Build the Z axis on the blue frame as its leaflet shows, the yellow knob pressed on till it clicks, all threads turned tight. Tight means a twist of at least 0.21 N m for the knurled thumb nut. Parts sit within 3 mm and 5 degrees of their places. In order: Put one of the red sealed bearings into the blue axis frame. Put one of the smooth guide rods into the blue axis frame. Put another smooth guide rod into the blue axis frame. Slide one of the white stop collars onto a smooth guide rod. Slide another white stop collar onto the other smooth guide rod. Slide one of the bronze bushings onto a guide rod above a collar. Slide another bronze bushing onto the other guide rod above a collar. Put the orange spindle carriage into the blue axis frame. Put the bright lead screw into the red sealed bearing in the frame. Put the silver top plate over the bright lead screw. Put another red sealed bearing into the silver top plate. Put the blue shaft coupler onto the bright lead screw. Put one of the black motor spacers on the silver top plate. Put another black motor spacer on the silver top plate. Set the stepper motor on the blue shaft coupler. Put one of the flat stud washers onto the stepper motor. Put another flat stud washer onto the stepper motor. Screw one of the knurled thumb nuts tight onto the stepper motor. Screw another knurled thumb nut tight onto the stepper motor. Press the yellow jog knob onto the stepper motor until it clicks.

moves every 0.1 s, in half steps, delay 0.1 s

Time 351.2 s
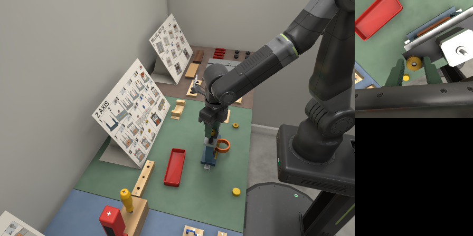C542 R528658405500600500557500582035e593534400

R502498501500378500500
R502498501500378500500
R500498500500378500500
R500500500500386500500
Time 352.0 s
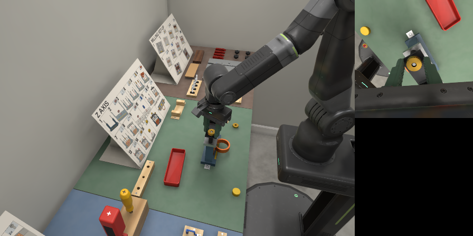C542 R528658405500600500425500566035e594534399

hold
R502500501500500500465
hold
hold
hold
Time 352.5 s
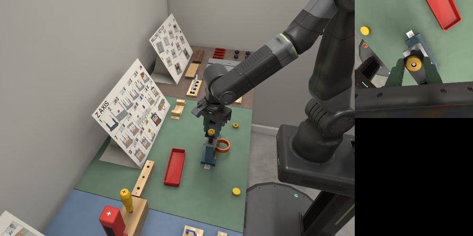C542 R528658405500600500425500566035e593534400

hold
hold
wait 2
R502498501500550500500
R502498501500600500500
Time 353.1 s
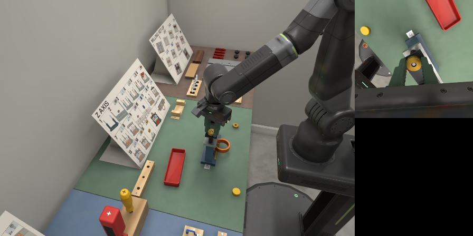C542 R528658405500600500428500569026e593534400

R502498501500620500500
R502498501500622500500
R502498501500622500500
R502498501500622500500
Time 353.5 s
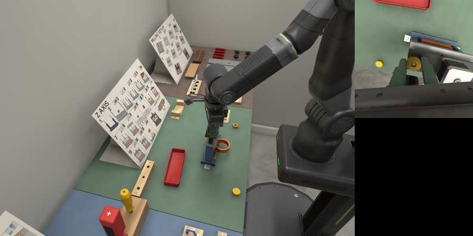C542 R528658405500600500507500600026e593534400

R502498501500622500500
R502498501500624500500
R502498501500624500500
R502498501500622500500
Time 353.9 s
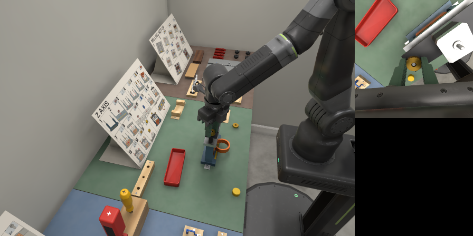C542 R528658405500600500582500557026e593534400

R502498501500622500500
R502498501500624500500
R502498501500626500500
R502498501500624500500
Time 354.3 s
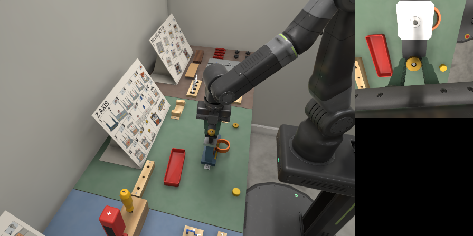C542 R528658405500600500596500471027e593534400

R500498500500624500500
R500498500500616500500
R500500500502574501500
R502500501
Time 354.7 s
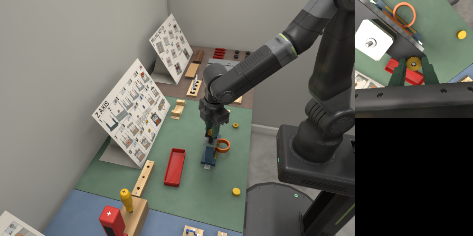C542 R528658405501600500543499410028e593534400

hold
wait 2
R502500501500502500510
R502500501500502500508
hold
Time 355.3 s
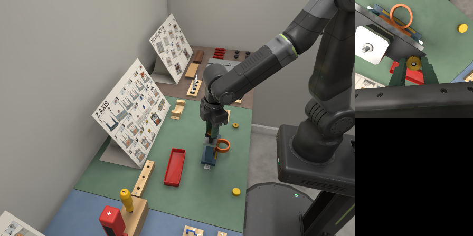C542 R528658405500600500538500407027e593534399

hold
hold
R502498501
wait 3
R504472502499488502509
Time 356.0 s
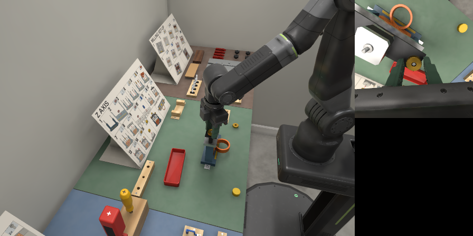C542 R528658405500600500538500407035e593534399

R508444508499472502500
R517432522500448500500
R526436537501426498500
R533448546500416500500
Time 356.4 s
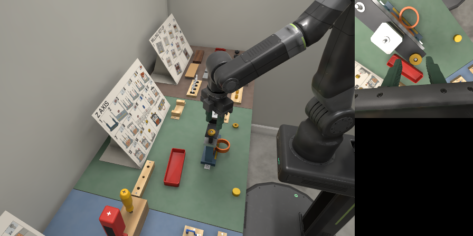C542 R530647408500600500562500421044e601532401

R536460548500414500500
R538470548501412498500
R536478550501412498500
R536486550500414500500
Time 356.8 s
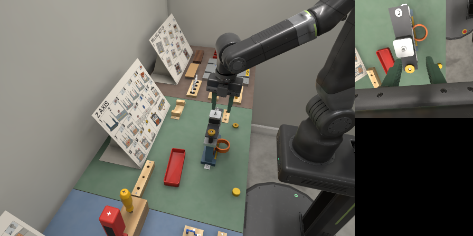C542 R538639418500600500597500474044e613529404

R534490549500414500500
R535496547503412499500
R533500546503412499500
R534506544500414500500
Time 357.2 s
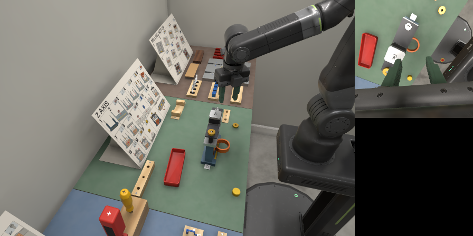C542 R545638429500600500593500537044e619529406

R532510544500414500500
R531514541500412500500
R529518540503412499500
R528524538503414499500
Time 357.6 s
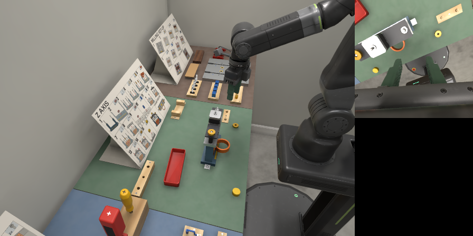C542 R551640438499600499553501585044e621529406

R526528537502414501500
R525532534500412500500
R524534532501412498500
R523538529503412499500
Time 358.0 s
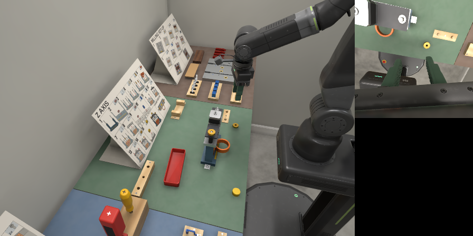C542 R557646445500600499492501600044e619529408

R521542528502414501500
R518544525500414500500
R517546522500414500500
R516550520502412501500
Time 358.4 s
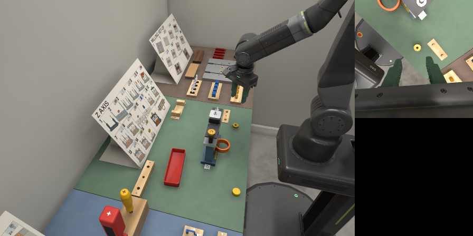C542 R561656451500600499434500575044e612530412

R515552517502412501500
R511554515500414500500
R510558513500414500500
R510562513502412501500
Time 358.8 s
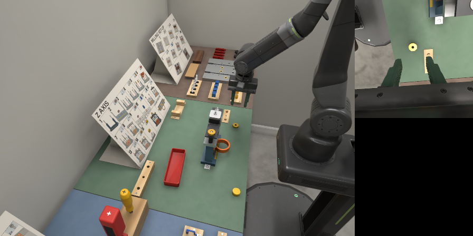C542 R564667455500600499402500521044e603532417

R509566510502412501500
R506570507500414500500
R504572506500418500500
R503568503502428501500
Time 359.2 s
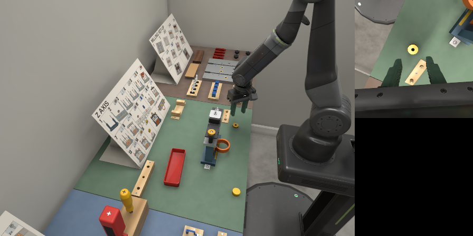C542 R565682457500600499409500458044e589538426

R504556502502442501500
R503532499500468500500
R501510498500490500500
hold
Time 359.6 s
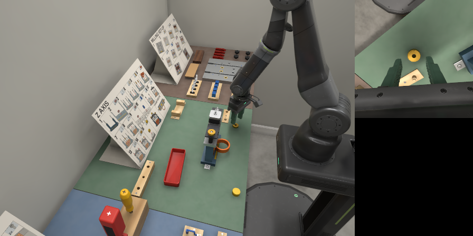C542 R565692457500600500428500430044e577545432

hold
R503510499
R503522499
R503534499
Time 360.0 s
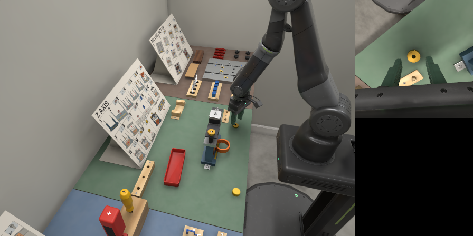C542 R565693457500600500428500430044e576545433

R502538501
R503530499
R501518498
hold
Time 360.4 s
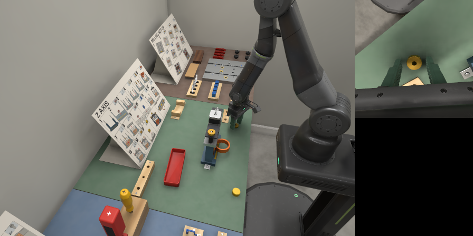C542 R566700457500600500428500430044e569551437

hold
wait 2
R500500500500500500460
R500500500500500500460
R503500499500500500460
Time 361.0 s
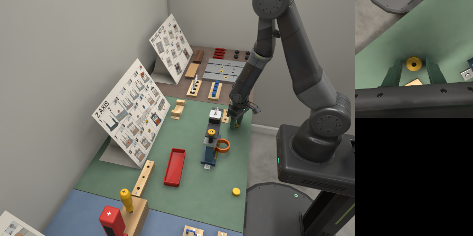C542 R565701457500600500428500430044e568552437

hold
hold
R501498498500500500474
hold
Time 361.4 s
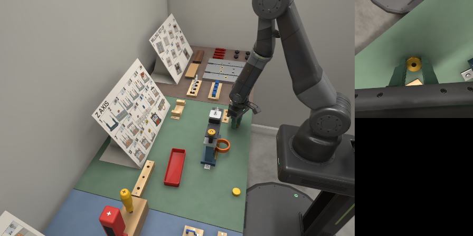C542 R566701457500600500428500430026e568552437

hold
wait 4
R500474500500498500500
R501448498500496500500
R496422494501492503500
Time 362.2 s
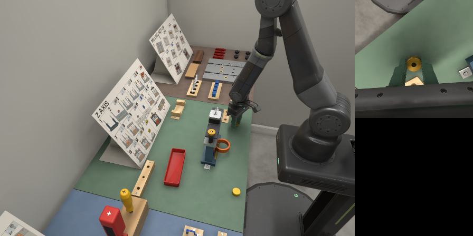C542 R565697457500600500429500430026e570550436

R487406490500488500500
R478398484500484500500
R474400480500482500500
R466402477500482500500
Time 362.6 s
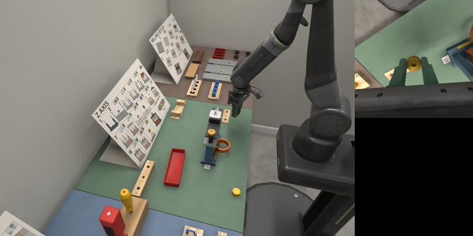C542 R562678455500600500436500423026e588538425

R459406474498482499500
R452410469498480499500
R447414467500480500500
R442422463500482500500
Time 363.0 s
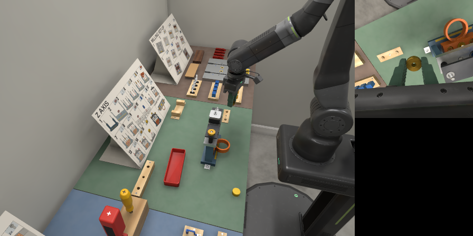C542 R553658449500600500448500415026e603532414

R439434459500484500500
R444464464498488499500
R453496472498490499500
R472524484499494502500
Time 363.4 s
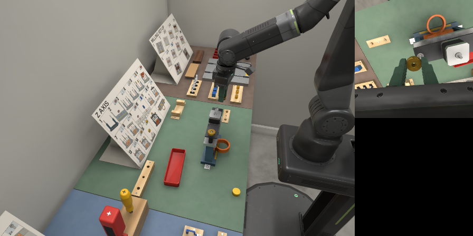C542 R541647441500600500457500410026e607531410

R489536491499496502500
R499526497
hold
hold
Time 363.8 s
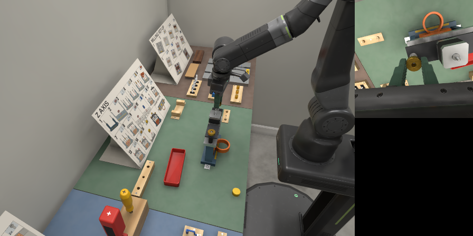C542 R538653440500600500459500409026e600532411

hold
R502504501
R500510500
R500514500
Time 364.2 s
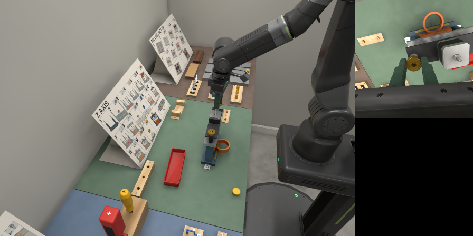C542 R538653440500600500459500409026e600532411

R501516498
R503514499
R502512501
hold
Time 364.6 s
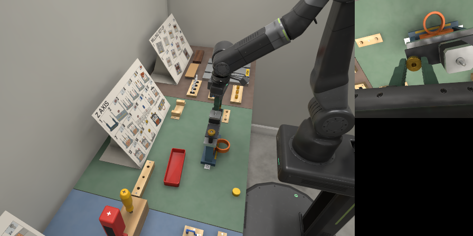C542 R538657440500600500459500409026e597533411

hold
hold
R500500500500550500500
R500500500500600500500
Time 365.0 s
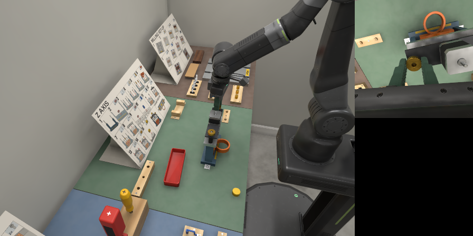C542 R538657440500600500456500410026e597533411

R500500500502620501500
R500500500502622501500
R500500500500622500500
R500500500500622500500
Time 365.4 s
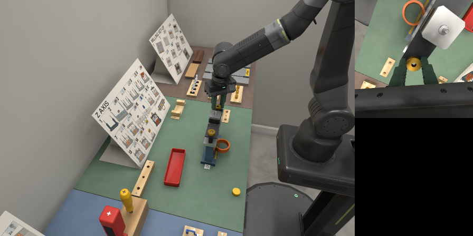C542 R538657440500600500403500476026e597533411

R502500501500622500500
R502500501500622500500
R502500501500622500500
R502500501500622500500
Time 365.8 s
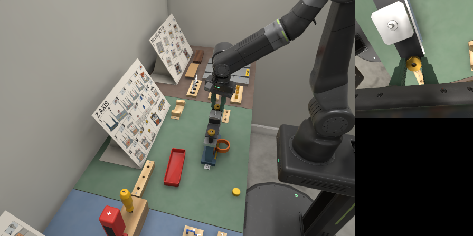C542 R538657440500600500421500561026e597533411

R503500499500622500500
R503500499500622500500
R503500499500622500500
R503500499500622500500
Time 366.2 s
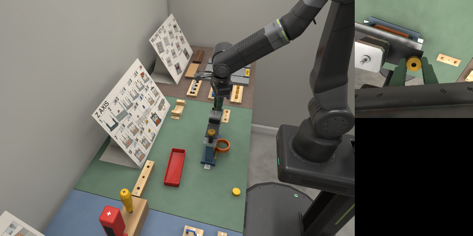C542 R538657440500600500498500600026e597533411

R503500499500624500500
R503500499500624500500
R503500499500622500500
R503500499500622500500
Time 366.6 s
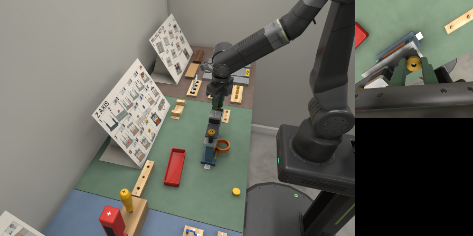C542 R538657440500600500577500563026e597533411

R501500498500622500500
R501500498500622500500
R501500498500622500500
R501500498500622500500
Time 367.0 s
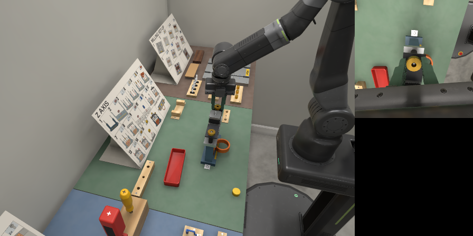C542 R538657440500600500598500479026e597533411

R501500498500622500500
R501500498500622500500
R501500498500622500500
R501500498500614500500
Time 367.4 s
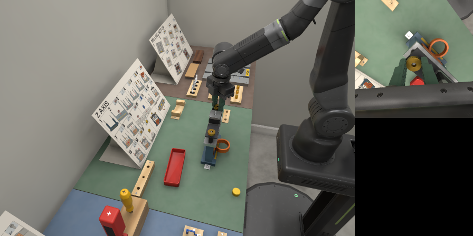C542 R538657440500600500545500411026e597533411

R501500498500574500500
hold
hold
R500500500500500500500
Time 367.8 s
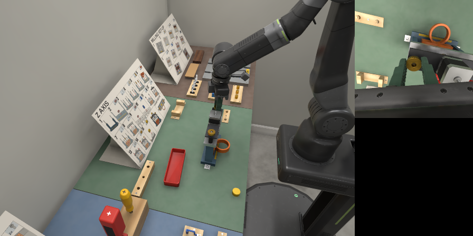C542 R538657440500600500502500400026e597533411

R500500500500500500510
R501500498500500500509
hold
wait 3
R502498501500450500500
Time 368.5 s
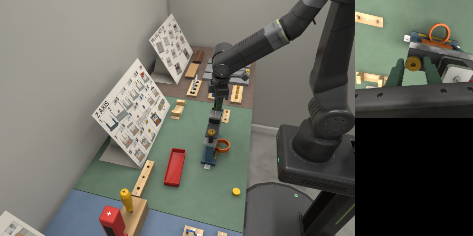C542 R538657440500600500502500400035e596533411

R502498501500400500500
R502500501500380500500
R500500500500378500500
R500500500500378500500
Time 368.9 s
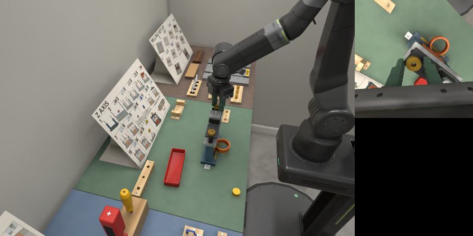C542 R538657440500600500556500417035e596533411

R503498499500378500500
R503500499500378500500
R502500501500378500500
R500500500500378500500
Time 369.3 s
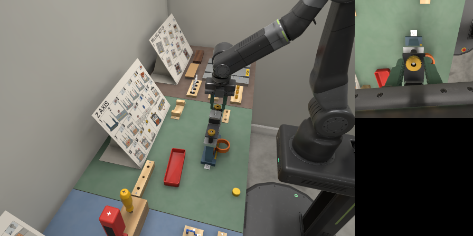C542 R538657440500600500600500493035e597533411

R500498500500378500500
R503498499500378500500
R503498499500378500500
R502500501500378500500
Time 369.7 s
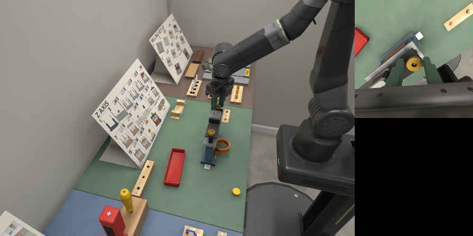C542 R538657440500600500568500573035e597533411

R500500500500376500500
R500500500500378500500
R501498498500378500500
R502498501500378500500
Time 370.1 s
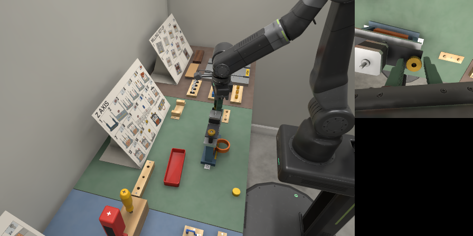C542 R538658440500600500485500599035e597533411

R502500501502378501500
R502500501502378501500
R501498498500378500500
R501498498500378500500
